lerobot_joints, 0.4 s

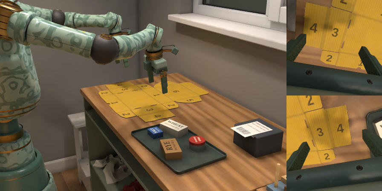R joints 74 35 -73 74 100 -97 67, 586 -226 139, 14 8 -99, 0 -100 -8, 110. L joints 75 27 -75 74 99 -97 74, 584 164 138, 14 -8 -99, 0 -100 8, 110. Torso joints 381. Base. Camera -31 -1432 605, 39 85 -35, 91 -42 -3
{"right_j1.pos": 74.3, "right_j2.pos": 34.5, "right_j3.pos": -73.0, "right_j4.pos": 74.4, "right_j5.pos": 100.5, "right_j6.pos": -97.0, "right_j7.pos": 67.4, "right_grip.pos": 100, "left_j1.pos": 75.5, "left_j2.pos": 27.4, "left_j3.pos": -75.1, "left_j4.pos": 73.8, "left_j5.pos": 99.0, "left_j6.pos": -97.3, "left_j7.pos": 74.3, "left_grip.pos": 100, "t1.pos": 381.4, "forward.pos": 0.0, "left.pos": 0.0, "turn_left.pos": 0.0}

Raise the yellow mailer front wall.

{"right_j1.pos": 74.2, "right_j2.pos": 34.7, "right_j3.pos": -72.9, "right_j4.pos": 74.5, "right_j5.pos": 100.5, "right_j6.pos": -96.9, "right_j7.pos": 67.2, "right_grip.pos": 100, "left_j1.pos": 75.5, "left_j2.pos": 27.3, "left_j3.pos": -75.2, "left_j4.pos": 73.9, "left_j5.pos": 99.0, "left_j6.pos": -97.4, "left_j7.pos": 74.6, "left_grip.pos": 100, "t1.pos": 381.4, "forward.pos": 16.3, "left.pos": 30.3, "turn_left.pos": -1.1}
